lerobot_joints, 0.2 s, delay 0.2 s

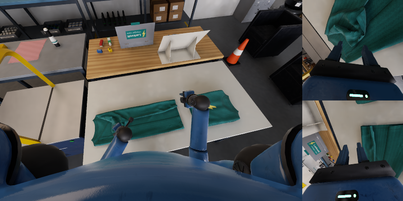R joints 4 -7 129 10 -83 -103, 500 -206 226, 63 13 -77, -75 -15 -64, 28. L joints -27 -28 124 -31 -88 162, 318 222 97, 35 40 -85, -59 -61 -53, 60. Torso joints 764. Base. Head 0 60. Camera 97 0 873, 50 0 -87, 0 -100 0
{"right_j1.pos": 4.0, "right_j2.pos": -7.3, "right_j3.pos": 128.8, "right_j4.pos": 10.1, "right_j5.pos": -82.9, "right_j6.pos": -103.4, "right_grip.pos": 29, "left_j1.pos": -27.1, "left_j2.pos": -28.3, "left_j3.pos": 124.3, "left_j4.pos": -30.8, "left_j5.pos": -87.8, "left_j6.pos": 162.5, "left_grip.pos": 64, "t1.pos": 763.8, "forward.pos": 0.0, "left.pos": 0.0, "turn_left.pos": 0.0, "pan.pos": 0.1, "tilt.pos": 59.9}

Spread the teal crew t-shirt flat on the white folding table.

{"right_j1.pos": 3.9, "right_j2.pos": -7.3, "right_j3.pos": 128.8, "right_j4.pos": 10.1, "right_j5.pos": -82.9, "right_j6.pos": -103.3, "right_grip.pos": 29, "left_j1.pos": -5.5, "left_j2.pos": -27.0, "left_j3.pos": 125.4, "left_j4.pos": -12.8, "left_j5.pos": -84.7, "left_j6.pos": 146.3, "left_grip.pos": 64, "t1.pos": 763.8, "forward.pos": 0.1, "left.pos": 0.0, "turn_left.pos": 0.0, "pan.pos": 0.1, "tilt.pos": 59.9}
